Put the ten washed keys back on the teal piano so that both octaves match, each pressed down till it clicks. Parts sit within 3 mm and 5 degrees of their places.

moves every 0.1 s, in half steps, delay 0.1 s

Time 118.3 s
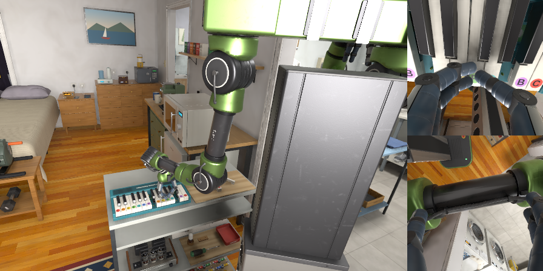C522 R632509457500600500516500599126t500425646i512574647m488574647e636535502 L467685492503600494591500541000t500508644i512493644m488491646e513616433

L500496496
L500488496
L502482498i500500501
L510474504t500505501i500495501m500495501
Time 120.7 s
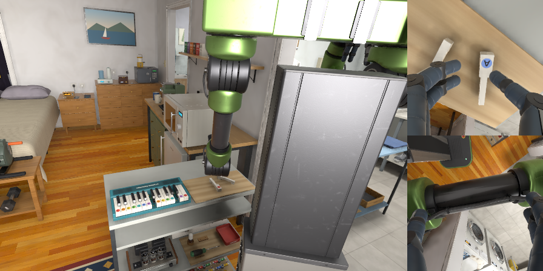C522 R631509458500600500516500599126t500425646i512574647m488574647e636534502 L539682553500600499558501581038t500528646i512473647m488473647e522612454

L508516506
L502508500
hold
hold
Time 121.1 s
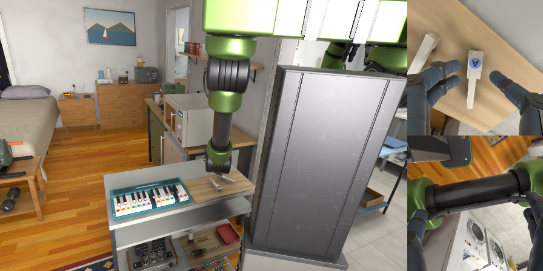C522 R631509457500600500516500599126t500425646i512574647m488574647e636534502 L541685555500600500556500583038t500528646i512473647m488473647e523612456

hold
L498508498
L498516498
L498524498502500500500
L498526498t500496500i500504500m500504500
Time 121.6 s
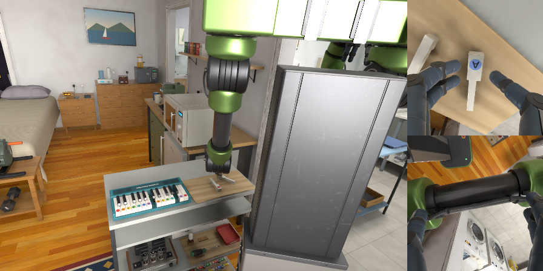C522 R631509457500600500516500599126t500425646i512574647m488574647e636534502 L541687555500600500556500583038t500528646i512473647m488473647e523612456

L500524496t500497500i500502500m500502500
L500516498t500493498i500505499m500505499
L500508498t500498500i500501500m500501500
L500502498t500494498i500505499m500504499
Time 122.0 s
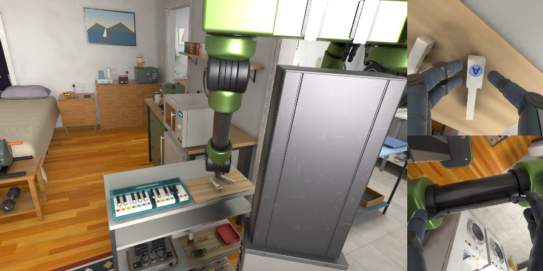C522 R631509457500600500516500599126t500425646i512574647m488574647e636534502 L541691555500600500556500583029t500523645i512477646m488477646e523612457

Lt500501501i500501501m500501501
Lt500498500i500502500m500502500
Lt500499501i500502500
Lt500496500i500505500m500505500
hold
Lt500497500i500504500m500504500
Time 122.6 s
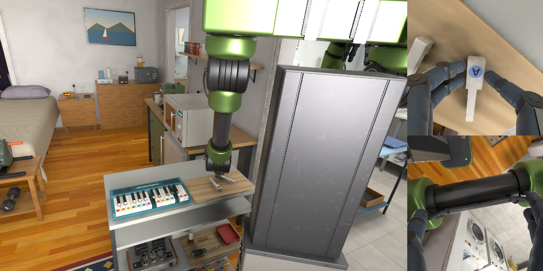C522 R631509457500600500516500599126t500425646i512574647m488574647e636534502 L541691555500600501556500583022t500519645i512481646m488480646e523612457

Li500501499m500501499
Lt500493497i500504498m500504498
Lt500489495i500508497m500507497
Lt500488495i500509497m500508497
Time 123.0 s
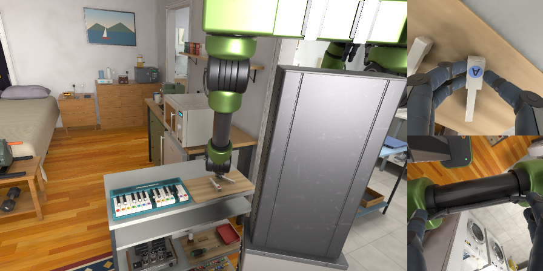C522 R631509457500600500516500599126t500425646i512574647m488574647e636534502 L541691555500600500556500583019t500518645i512482646m488482646e523612457

Li500510497m500509497
Lt500491497
hold
hold
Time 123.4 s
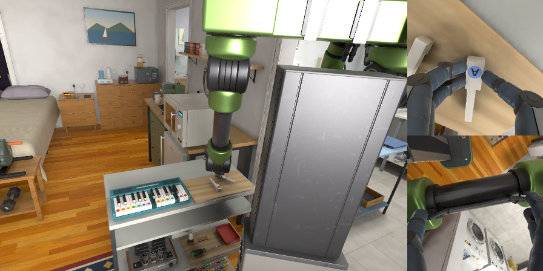C522 R631509457500600500516500599126t500425646i512574647m488574647e636534502 L541691555500600500556500583018t500517644i512482646m488482646e523612457

L500488498
L500474498
L500450498
L498432496500502500500
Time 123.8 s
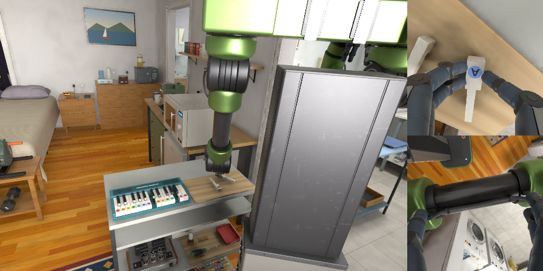C522 R631509458500600500516500599126t500425646i512574647m488574647e636534502 L541686555500600501556500583018t500517644i512482646m488482646e523612455

L496426494500508500500
L488434488500520500500
L478456476498540500500
L466474466498562500500
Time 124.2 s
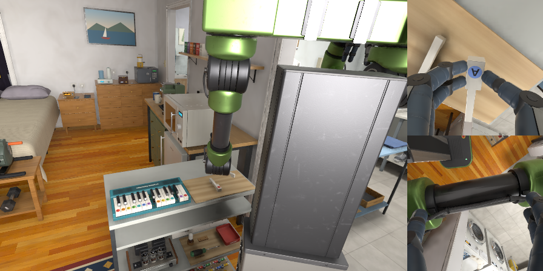C522 R631509457500600500516500599126t500425646i512574647m488574647e636534502 L539676553500600501565500576018t500517644i512482646m488482646e522613453

L452486454498584500500
L444488447500602500500
L441488439504612502500
L439484437512614504500
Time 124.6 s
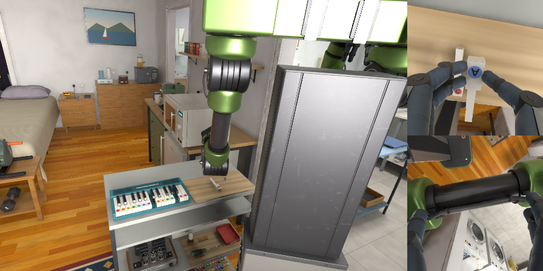C522 R631509458500600500516500599126t500425646i512574647m488574647e636534502 L530674545499600501595501531018t500517644i512482646m488482646e518613452

L437484435520614508500
L437484433530614514500
L439484431534612520500
L439486429536610528500
